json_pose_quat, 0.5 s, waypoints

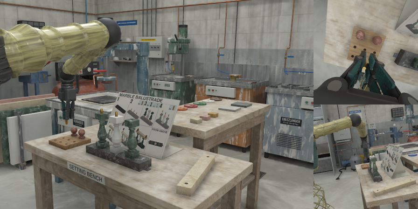R 728 268 917, 0 1 -100, -10 -100 -1, 11. Base. Camera -279 -960 1271, 82 54 -19, 55 -83 1
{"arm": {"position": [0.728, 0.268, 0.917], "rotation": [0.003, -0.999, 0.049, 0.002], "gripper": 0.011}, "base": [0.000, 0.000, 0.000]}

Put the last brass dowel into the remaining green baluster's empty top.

{"arm": {"position": [0.708, 0.100, 1.018], "rotation": [0.001, -0.999, 0.049, 0.006], "gripper": 0.000}}
